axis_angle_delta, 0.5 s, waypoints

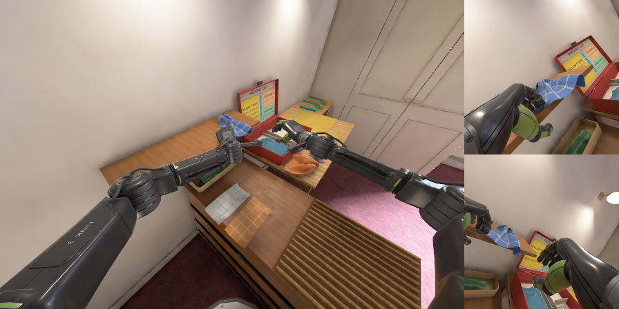R 679 -259 1065, 62 28 -73, 72 16 68, 29, tips 15 25 124, 21 69 125, 4 69 125, -13 69 121, -28 72 109. L 713 -49 1026, 60 -3 -80, -79 -16 -59, 42, tips 15 -20 125, 21 -76 125, 4 -79 126, -13 -78 122, -27 -75 109. Base. Head -5 40. Camera 110 -10 1449, 76 -6 -65, -9 -100 0

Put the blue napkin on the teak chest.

right gripper: 3.0; thumb: 0.0 0.0 0.0; index: 0.0 0.0 0.0; middle: 0.0 0.0 0.0; ring: 0.0 0.0 0.0; little: 0.0 0.0 0.0
left position: -0.7 -0.1 -0.1; rotation: 0.21 -0.95 0.23 10.0; gripper: 2.8; thumb: 0.0 -0.7 0.0; index: 0.0 0.8 0.0; middle: 0.0 1.0 0.0; ring: 0.0 1.0 0.0; little: 0.0 0.5 0.0
base: 0.0 0.0 0.0
